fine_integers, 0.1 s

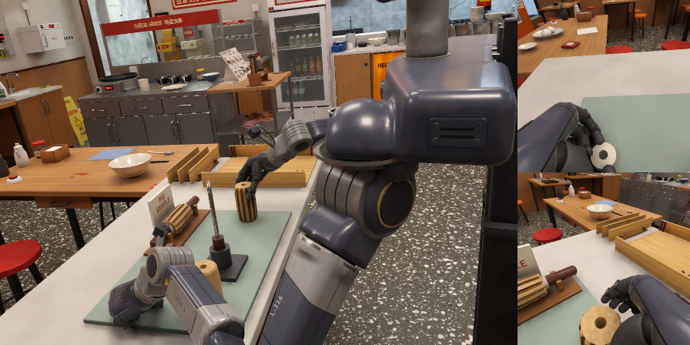R 538 -241 104, 39 41 -82, 72 -69 0, 76, tips 15 2 125, 21 92 126, 4 92 125, -12 93 122, -27 95 107. L 579 190 9, 25 -44 -86, -87 -50 0, 16, tips 18 -22 107, 18 -63 108, 6 -44 69, -10 -40 62, -21 -39 55. Base. Camera -44 722 581, 45 -82 -36, -89 -44 -12
53815,-24052,10385,-25731,-10927,-8013,7550,1498,152,12452,2100,9179,12568,407,9225,12531,-1242,9329,12163,-2736,9459,10718,57942,19026,876,24257,-14009,6578,1609,1794,-2237,10662,1799,-6324,10782,609,-4367,6947,-974,-3993,6167,-2076,-3913,5546,0,0,0

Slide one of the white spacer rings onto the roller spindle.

53836,-24053,10375,-25735,-10927,-8008,7539,1518,176,12421,2096,9197,12566,407,9283,12530,-1250,9365,12168,-2766,9465,10715,58034,19005,912,24273,-14013,6578,110,1678,-2436,10554,1883,-5862,10630,609,-4367,6647,-974,-3993,5867,-2076,-4013,5346,5,-3,-1
